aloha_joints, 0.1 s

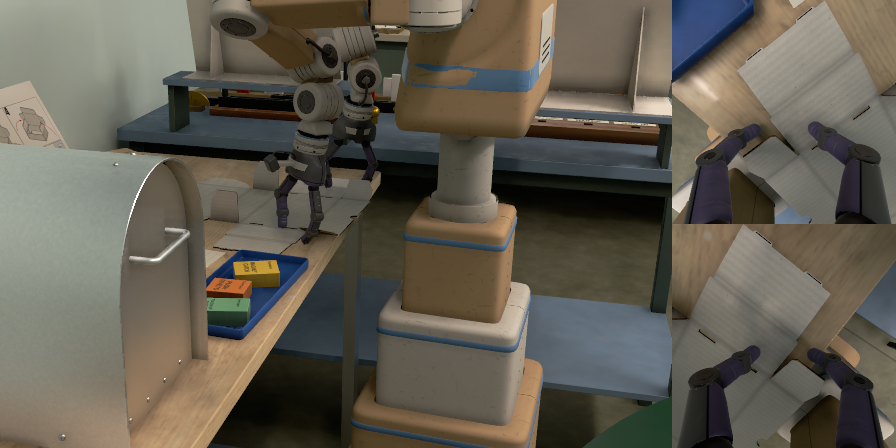R joints 91 6 -127 120 -63 -26 -13, 280 -161 24, 17 -5 -98, -82 -56 -11, 54, tips 0 -36 146, 0 35 146. L joints 90 4 -126 118 -65 -25 -12, 280 147 23, 16 6 -98, 82 -56 10, 55, tips 0 36 146, 0 -35 147. Torso joints 541. Base. Camera -255 1610 580, 28 -90 -33, -95 -30 2
[1.562, 0.061, -2.192, 2.059, -1.137, -0.433, -0.202, 0.43, 0.000, 0.036, 0.146, 0.000, -0.035, 0.147, 1.580, 0.102, -2.222, 2.096, -1.107, -0.453, -0.221, 0.43, 0.000, -0.036, 0.146, 0.000, 0.035, 0.146, 0.541, 0.000, 0.000, 0.000]

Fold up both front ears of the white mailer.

[1.559, 0.046, -2.189, 2.059, -1.144, -0.433, -0.185, 0.43, 0.000, 0.036, 0.146, 0.000, -0.034, 0.147, 1.573, 0.086, -2.220, 2.091, -1.113, -0.455, -0.207, 0.44, 0.000, -0.036, 0.146, 0.000, 0.035, 0.146, 0.541, 0.000, 0.000, 0.000]
